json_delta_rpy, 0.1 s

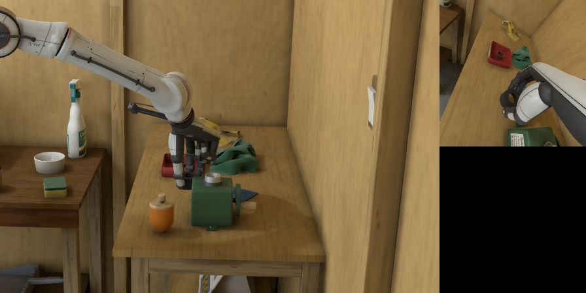R 672 160 63, 1 -1 -100, 56 83 0, 49, tips 21 32 176, 34 102 178, 8 102 178, -14 59 80, -31 59 73. Camera 398 -1622 726, 19 93 -30, 98 -19 3

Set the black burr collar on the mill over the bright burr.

{"arm": {"position": {"x": 1.4, "y": -3.9, "z": 14.9}, "rotation": {"roll": 0.0, "pitch": 0.1, "yaw": 3.4}, "grip": 0.25}}
